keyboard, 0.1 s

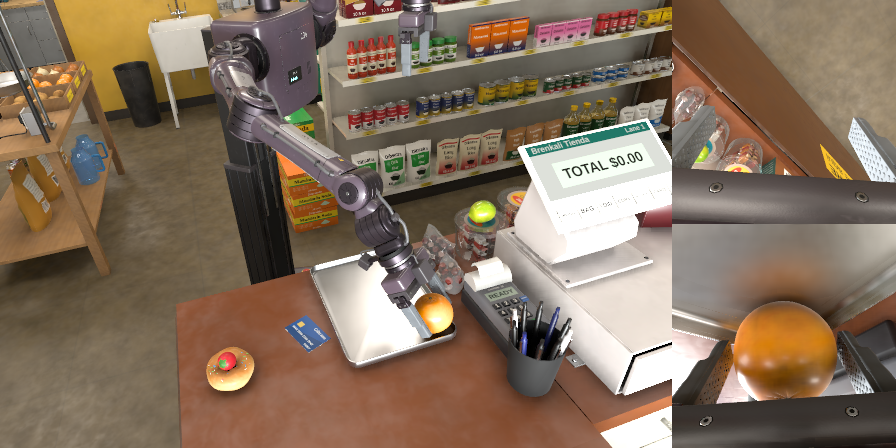R 139 661 658, 48 82 -31, 54 0 84, 85. L 168 328 1167, 0 100 0, 46 0 89, 110. Camera 698, -4 55 83, 100 8 0

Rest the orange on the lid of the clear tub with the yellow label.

R> d1 x3
